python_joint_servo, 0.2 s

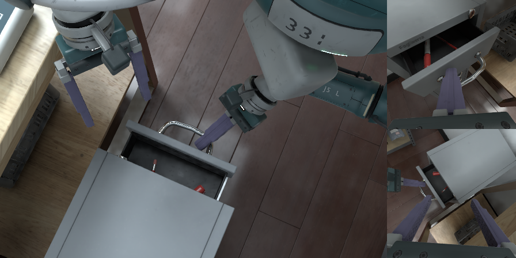R joints -36 90 40 143 -95 67 1, 279 -217 310, 35 27 -90, 78 -62 12, 80. L joints 18 8 -95 89 -32 -61 -102, 241 -95 64, 65 -39 -65, -52 -86 0, 0. Torso joints 399. Camera 388 -40 965, -18 -9 -98, -40 91 -1
right.servo_j([-0.627, 1.564, 0.693, 2.496, -1.655, 1.173, 0.018])
right.gripper.move(0.080)
left.servo_j([0.312, 0.145, -1.654, 1.559, -0.561, -1.071, -1.773])
left.gripper.move(0.000)
torso.move(0.399)

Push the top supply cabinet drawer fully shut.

right.servo_j([-0.627, 1.568, 0.692, 2.492, -1.652, 1.170, 0.016])
left.servo_j([0.404, 0.127, -1.601, 1.478, -0.465, -0.981, -1.801])
